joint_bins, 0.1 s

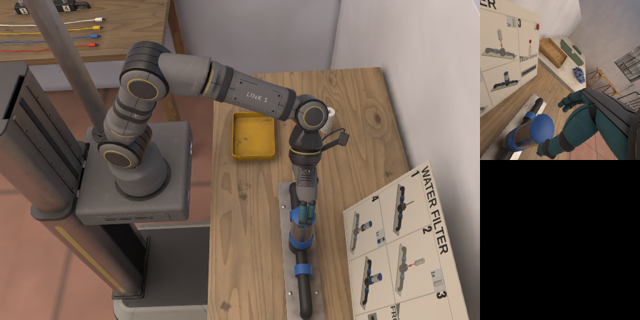R joints 13 19 6 96 -41 71 107, 467 -167 235, 1 0 -100, -15 -99 0, 68, tips 13 -1 104, 18 79 105, 3 80 105. Torso joints 562. Base. Camera 364 -583 1053, -4 55 -83, 100 -2 -6

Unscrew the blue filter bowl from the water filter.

126 140 125 119 134 138 146 214 128 128 128 128 128 128 128 128 128 128 128 128 128
